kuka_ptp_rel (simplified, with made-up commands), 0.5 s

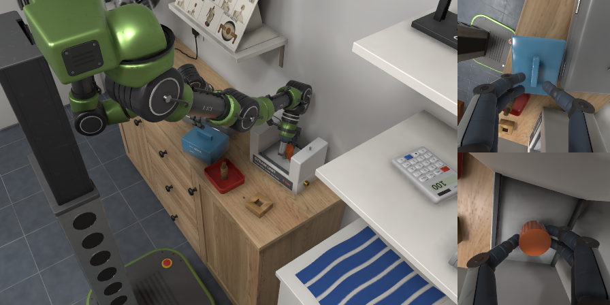R joints -16 43 31 -8 -108 -13, 621 -77 98, 9 5 -100, 87 48 10, 36, tips 0 -27 144, 12 27 146, -12 26 146. L joints -12 -13 117 -19 -73 -148, 424 179 151, -6 -2 -100, 94 34 -6, 27, tips 0 22 146, 12 -21 147, -12 -21 147. Torso joints 761. Base. Camera -161 -921 1232, 38 60 -71, 84 -55 -2

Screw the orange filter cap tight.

R: PTP_REL {A1 3.94, A2 -6.43, A3 11.76, A4 27.27, A5 6.16, A6 50.97}
R: GRIP(21.8)
L: GRIP(27.1)
